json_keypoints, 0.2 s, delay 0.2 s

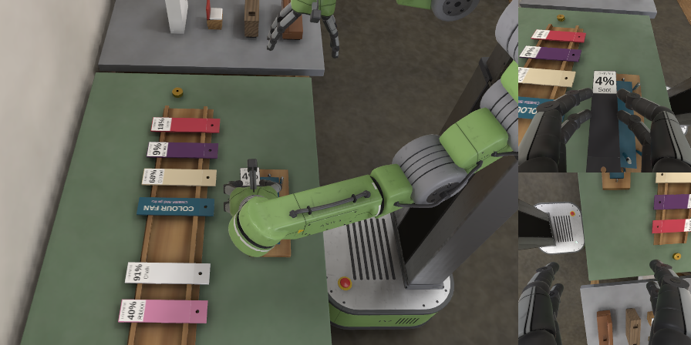R 344 -168 212, 10 9 -99, 99 -5 9, 126, tips 18 -74 147, 18 74 147, -18 74 147, -18 -74 147. L 462 149 83, 3 -69 -73, -100 -4 0, 34, tips 18 25 146, 18 -25 146, -18 -27 147, -18 27 147. Base. Camera 476 651 931, -3 -55 -84, -100 2 3
{"right": {"points": [332.3, -178.6, 330.8, 271.2, -164.0, 205.1, 416.5, -171.5, 218.6], "thumb": [18.4, -73.9, 146.7], "index": [18.4, 73.6, 146.7], "middle": [-18.4, 73.7, 146.7], "ring": [-18.4, -73.7, 146.7]}, "left": {"points": [458.2, 231.2, 170.6, 435.0, 147.9, 83.2, 488.7, 150.1, 83.3], "thumb": [18.4, 24.8, 146.3], "index": [18.4, -24.9, 146.4], "middle": [-18.4, -27.4, 147.0], "ring": [-18.4, 27.5, 147.0]}, "base": [0.0, 0.0, 0.000]}

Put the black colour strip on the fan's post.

{"right": {"points": [332.3, -178.8, 330.7, 271.4, -164.1, 204.9, 416.7, -171.6, 218.6], "ring": [-18.4, -73.6, 146.7]}, "left": {"points": [455.8, 227.8, 170.4, 427.2, 146.0, 83.1, 481.2, 145.0, 83.0], "thumb": [18.4, 24.9, 146.3], "index": [18.4, -24.5, 146.7], "middle": [-18.4, -9.4, 141.9], "ring": [-18.4, 9.4, 141.9]}, "base": [0.1, 0.0, 0.000]}
